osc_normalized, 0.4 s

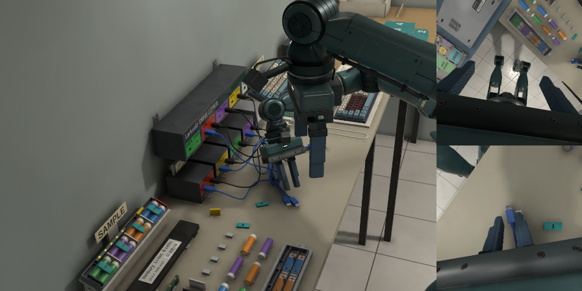R 401 -365 56, -18 47 -86, 93 36 0, 20. L 454 102 466, 0 0 -100, 0 -100 0, 110. Base. Camera 602 806 915, -1 -85 -52, -100 6 -7

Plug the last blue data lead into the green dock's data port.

[0.031, -0.016, -0.022, -0.002, 0.001, -0.028, 0.50, 0.000, 0.000, 0.000, 0.000, 0.000, 0.000, -1.00, 0.000, 0.000, 0.000]
